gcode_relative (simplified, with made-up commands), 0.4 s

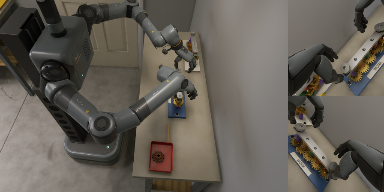R 626 -57 134, 0 -1 -100, 94 35 0, 56, tips 17 10 124, 27 83 125, 6 83 125, -16 83 121. L 628 127 132, 0 -1 -100, -97 23 0, 55, tips 17 -11 123, 27 -83 125, 6 -83 124, -16 -83 121. Base. Camera 503 -674 981, -7 57 -82, 99 12 0

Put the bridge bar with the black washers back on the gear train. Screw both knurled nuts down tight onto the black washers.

T1 G91 G1 X-10.2 Y-4.2 Z-0.1 A0.0 B0.0 C1.0 S44.0
T1 M100 (thumb) 0.1 8.6 0.0
T1 M100 (index) -0.6 -8.2 0.0
T1 M100 (middle) 0.0 -9.0 0.0
T1 M100 (ring) 0.9 -8.2 0.0
T2 G91 G1 X-21.2 Y-14.9 Z-1.1 A0.0 B0.0 C1.0 S43.5
T2 M100 (thumb) 0.0 -9.1 0.0
T2 M100 (index) -0.6 8.2 0.0
T2 M100 (middle) 0.0 8.0 0.0
T2 M100 (ring) 0.8 8.2 0.0
M100 (base) 0.2 0.0 0.0
